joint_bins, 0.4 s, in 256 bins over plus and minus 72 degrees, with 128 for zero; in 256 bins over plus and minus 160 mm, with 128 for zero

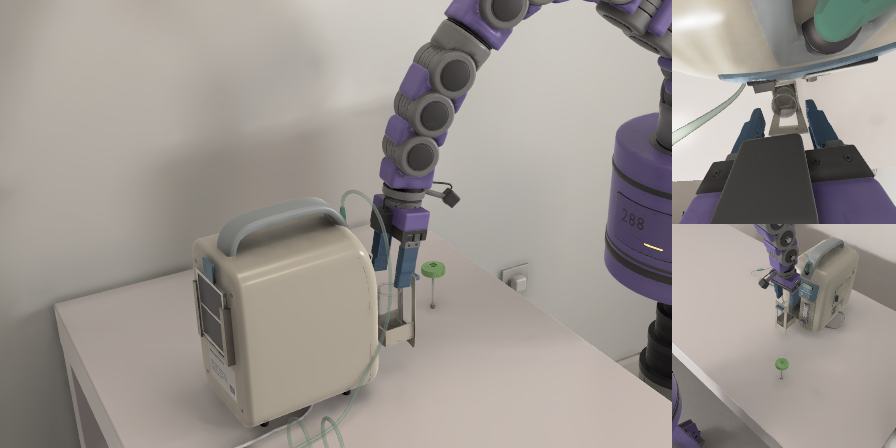R joints 10 18 3 21 -2 10 -13, 622 -128 943, 18 -1 -98, -2 -100 0, 60. Torso joints 174. Base. Camera 1419 1035 1708, -46 -77 -43, -85 53 -3

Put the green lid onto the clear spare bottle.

136 125 132 133 120 125 115 162 128 128 128 128
